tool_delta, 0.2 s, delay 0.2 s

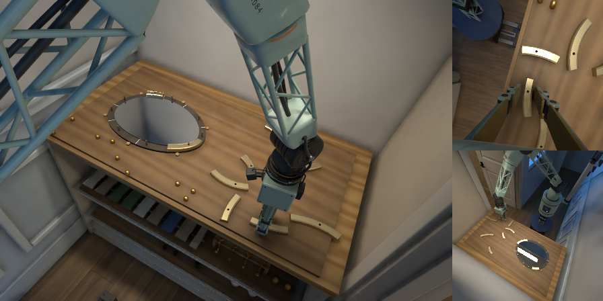R 192 772 445, -1 100 0, 32 0 95, 40. Base. Camera 817, 8 73 68, 99 -10 0

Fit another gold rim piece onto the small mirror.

R500500503500500500500 B500500500
